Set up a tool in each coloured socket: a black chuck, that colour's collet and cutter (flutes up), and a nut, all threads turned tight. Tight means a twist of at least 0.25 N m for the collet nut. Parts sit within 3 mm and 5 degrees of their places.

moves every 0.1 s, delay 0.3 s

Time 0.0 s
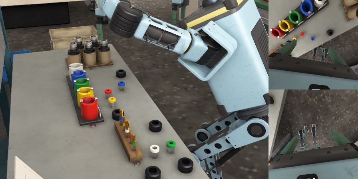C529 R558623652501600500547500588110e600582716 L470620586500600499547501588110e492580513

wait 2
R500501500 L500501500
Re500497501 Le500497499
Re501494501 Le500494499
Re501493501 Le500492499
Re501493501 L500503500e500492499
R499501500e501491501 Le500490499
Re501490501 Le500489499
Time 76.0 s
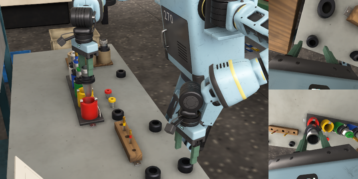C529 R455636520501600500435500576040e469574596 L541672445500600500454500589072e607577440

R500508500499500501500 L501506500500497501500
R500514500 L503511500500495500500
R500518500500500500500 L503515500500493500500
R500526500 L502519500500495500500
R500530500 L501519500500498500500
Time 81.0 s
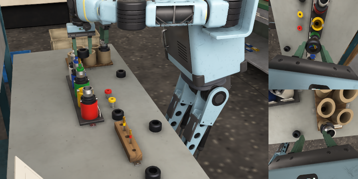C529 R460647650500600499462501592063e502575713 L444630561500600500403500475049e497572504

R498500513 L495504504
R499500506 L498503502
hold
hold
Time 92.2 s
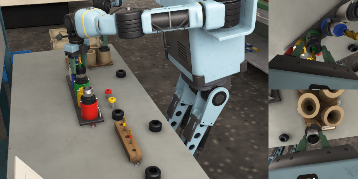C529 R459658661500600500464500593040e508577715 L439652565500600500538500593060e496584513

L500500500500445500500
L500500500500444500500
L500500500500444500500
L500500500500445500500
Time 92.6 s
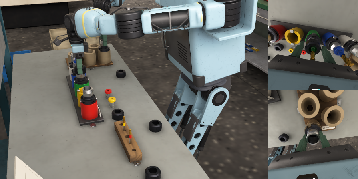C529 R459658661500600500464500593040e508577715 L439652565500600500458500591060e496584513

L500500500500445500500
L500500500500445500500
L500500500500444500500
L500500500500444500500
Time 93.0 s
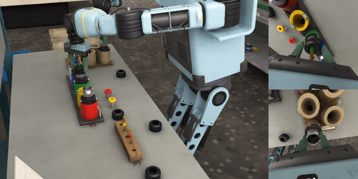C529 R459658661500600500464500593040e508577715 L439652565500600500405500531060e496584513

L500501500500445500500
L501501500500445500500e500497500
L500500500500445500500
L500499500500445500500
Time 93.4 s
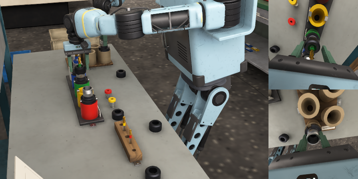C529 R459658661500600500464500593040e508577715 L439652565500600500413500450060e496584513

L500500501500444500500
L500500500500444500500
L500500500500445500500
L500500500500445500500
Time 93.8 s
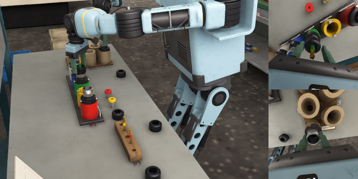C529 R459658661500600500464500593040e508577715 L440652565500600500478500403060e496583513

L500500500500445500500
L500500500500445500500
L500500500500444500500
L500500500500444500500
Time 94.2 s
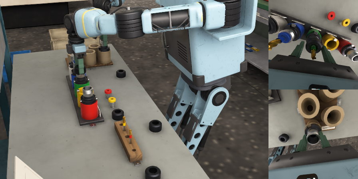C529 R459658661500600500464500593040e508577715 L440652565500600500557500418060e496583513

L500500500500445499500
L500500500500445499500
L500500500500448500500
L500500500500468500500
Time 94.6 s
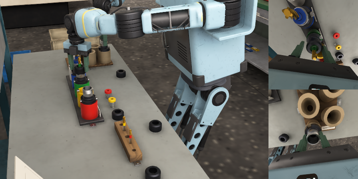C529 R459658661500600500464500593040e508577715 L440652565500600500599500486060e496583513

L500500500500488500500
hold
L500500500500500500480
L500500500500501500500
